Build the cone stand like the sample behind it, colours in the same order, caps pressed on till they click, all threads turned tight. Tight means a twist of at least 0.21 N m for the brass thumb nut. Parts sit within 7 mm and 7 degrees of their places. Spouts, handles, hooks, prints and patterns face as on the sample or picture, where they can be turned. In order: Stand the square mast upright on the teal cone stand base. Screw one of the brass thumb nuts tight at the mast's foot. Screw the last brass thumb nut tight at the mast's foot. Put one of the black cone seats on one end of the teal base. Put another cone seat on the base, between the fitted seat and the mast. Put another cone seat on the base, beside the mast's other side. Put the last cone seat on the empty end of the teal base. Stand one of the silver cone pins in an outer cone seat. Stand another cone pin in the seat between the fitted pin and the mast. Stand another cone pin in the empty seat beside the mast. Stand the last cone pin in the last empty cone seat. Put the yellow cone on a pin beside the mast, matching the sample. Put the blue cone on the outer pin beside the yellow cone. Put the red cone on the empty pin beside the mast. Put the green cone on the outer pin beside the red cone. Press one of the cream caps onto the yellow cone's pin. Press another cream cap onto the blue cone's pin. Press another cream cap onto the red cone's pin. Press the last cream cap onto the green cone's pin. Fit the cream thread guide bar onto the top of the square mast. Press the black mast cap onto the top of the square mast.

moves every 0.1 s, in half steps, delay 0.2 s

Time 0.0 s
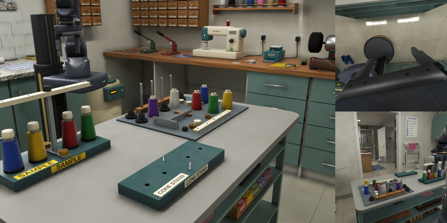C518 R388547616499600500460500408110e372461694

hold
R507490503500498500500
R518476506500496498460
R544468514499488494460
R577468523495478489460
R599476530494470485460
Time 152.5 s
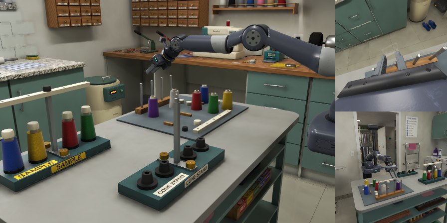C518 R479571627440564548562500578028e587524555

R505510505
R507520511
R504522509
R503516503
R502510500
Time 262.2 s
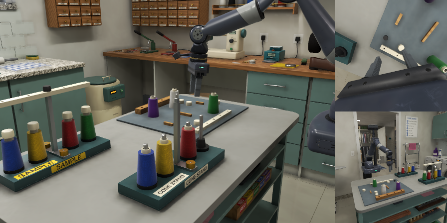C518 R530580559493600499484500599061e604482532

R551502605501520496500
R553502603501518496500
R555502602501516496500
R555504596501514496500
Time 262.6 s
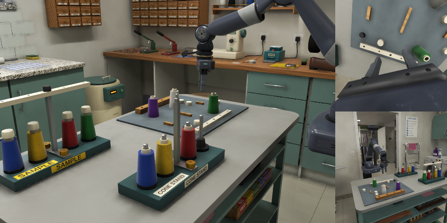C518 R540581582497600500500500600061e607485543

R556510590501514496500
R544524566501510498500
R531534544501506498500
R517534521
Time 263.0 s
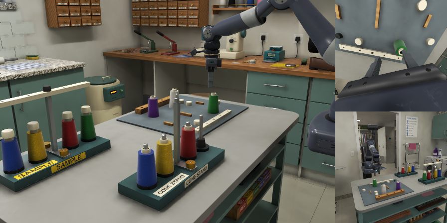C518 R553583605500600500512500599061e610489555

R508526506
R502514500
hold
hold
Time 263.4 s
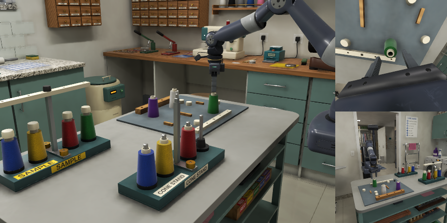C518 R556590610501600500514500599061e610492558

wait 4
R501498498
hold
hold
hold
R502506500
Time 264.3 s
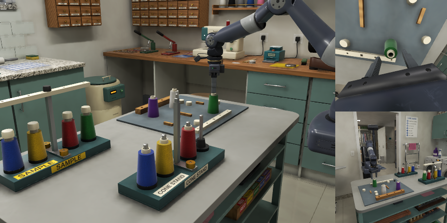C518 R556590609501600500514499599061e610492558

R501516498
R503530497
R502540500
R502538500
R502528500
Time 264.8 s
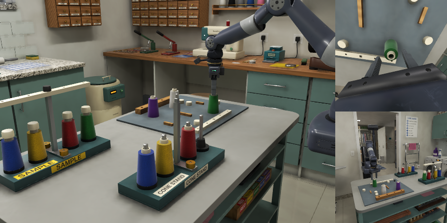C518 R556594609501600500514499599061e609494559

R502520500
R502512500
hold
hold
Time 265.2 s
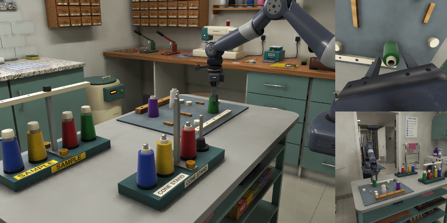C518 R556602609501600500514499599061e607497561

R502498500500500502460
R502498500500500500460
R502498500500500500460
R500498498500500500460
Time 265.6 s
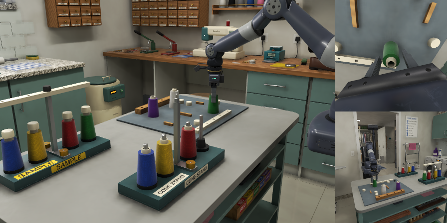C518 R556602609501600501514499599058e607497561

R502500500500500500490
R502498500500500500490
R502498500500500500490
hold
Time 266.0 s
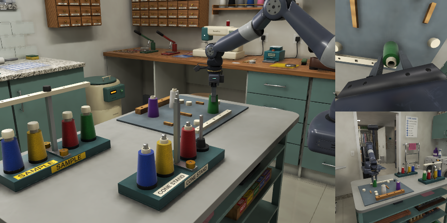C518 R556602609501600500514499599044e607497561

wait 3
R501488498
R501476494
R497460478500498500500
R492450457500494500500
R488446431500490500500
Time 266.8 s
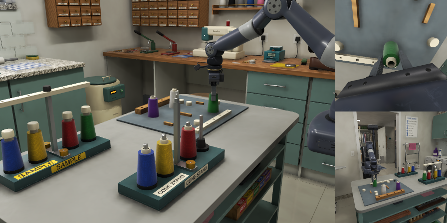C518 R556600609501600500514499599044e607496560

R484448411500486500500
R481452402500482500500
R478456396498480500500
R478460396498480500500
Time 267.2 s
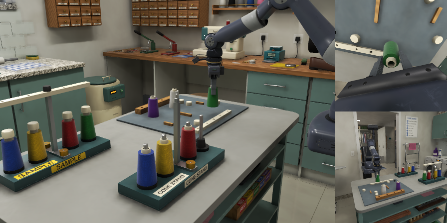C518 R552588592501600501505499600044e610484546

R480462394500478498500
R480462394500478498500
R480462396498476500500
R480462398498476500500
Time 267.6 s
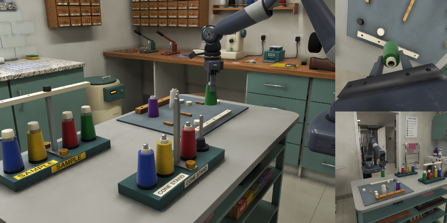C518 R547579569502600501488499599044e611477534

R480464394500476500500
R478464396500476500500
R480462396498476500500
R480462398498476500500
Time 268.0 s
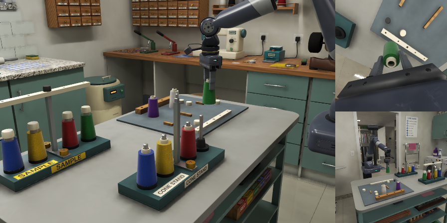C518 R541571546502600502470499596044e613473522

R480462396498478500500
R478462394498478500500
R478464394500480500500
R480468396500482500500
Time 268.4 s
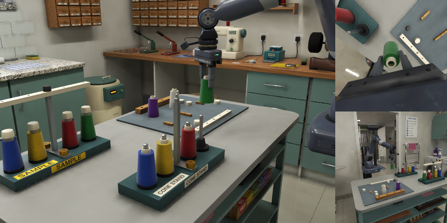C518 R537564525502600501456500590044e613472515

R481476400498484500500
R484488413499488502500
R486502429500492502500
R492518457500496500500
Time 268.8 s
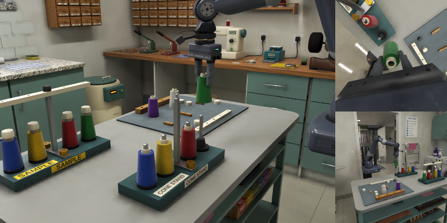C518 R531558502502600502444500583044e611473506

R498526482
R501522496
R502514500
hold
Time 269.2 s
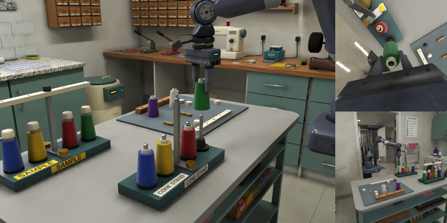C518 R529561492501600502441499580044e608476502

hold
hold
hold
hold
hold
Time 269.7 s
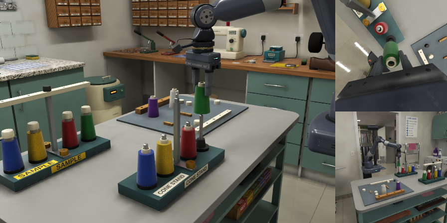C518 R529563492501600502441499580044e608476502

R502498501
R503498503
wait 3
R502506501
R502514501
R502518501
